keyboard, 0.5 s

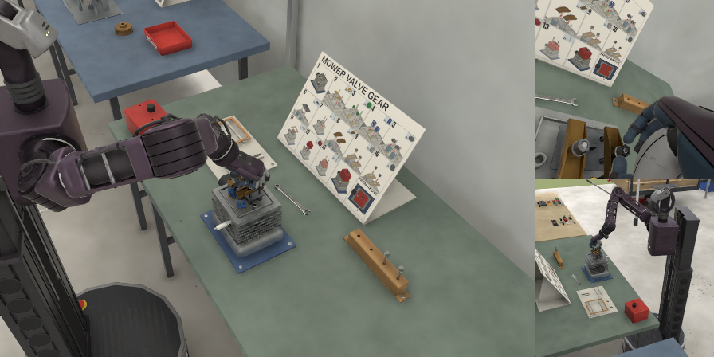R -33 893 877, 0 100 -1, 100 0 0, 8, tips 14 25 90, 15 55 92, 5 36 62, -8 34 55, -18 34 48. Base. Camera 1080, 1 70 71, 100 -1 0

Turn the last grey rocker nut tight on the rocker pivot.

> d1 w1 q51 j1 x1 little 1 -1 2
